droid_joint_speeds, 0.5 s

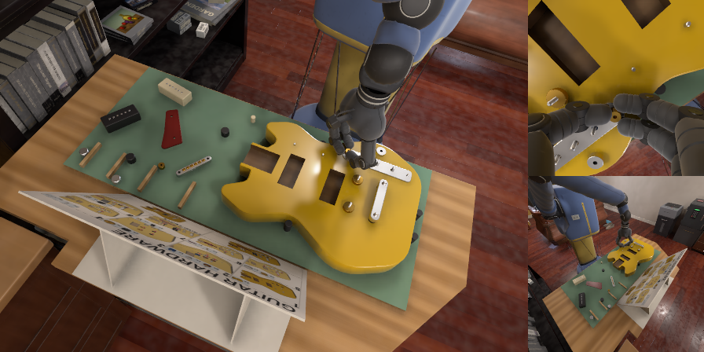R joints 124 2 -114 107 -59 26 -43, 627 172 63, 0 0 -100, -54 -84 -1, 3, tips 0 -16 158, 15 6 158, -15 13 160. Torso joints 549. Base. Camera 1154 244 716, -47 -24 -85, -56 82 8

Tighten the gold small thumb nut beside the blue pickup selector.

[-0.14, 0.06, 0.18, 0.01, -0.23, -0.09, 1.80, 1.00, 0.000, 0.003, -0.001, 0.000, -0.002, 0.001, 0.000, 0.000, 0.000, -0.002, 0.000, 0.000, 0.000]
